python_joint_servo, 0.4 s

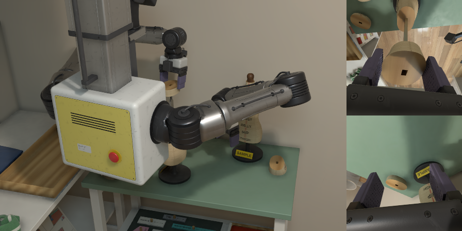R joints 101 42 -121 117 80 -67 105, 461 -200 189, 9 -5 -100, 48 88 0, 79. L joints 107 18 -90 106 115 -92 -99, 409 3 412, -14 2 -99, -12 -99 0, 67. Torso joints 442. Base. Camera -1025 -772 1126, 78 42 -46, 46 -89 -4
right.servo_j([1.758, 0.737, -2.112, 2.045, 1.399, -1.163, 1.830])
right.gripper.move(0.079)
left.servo_j([1.876, 0.322, -1.573, 1.844, 2.014, -1.610, -1.732])
left.gripper.move(0.067)
torso.move(0.442)
base.move(0.000, 0.000, 0.000)

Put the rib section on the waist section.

left.servo_j([1.844, 0.322, -1.590, 1.862, 1.979, -1.587, -1.722])
left.gripper.move(0.061)
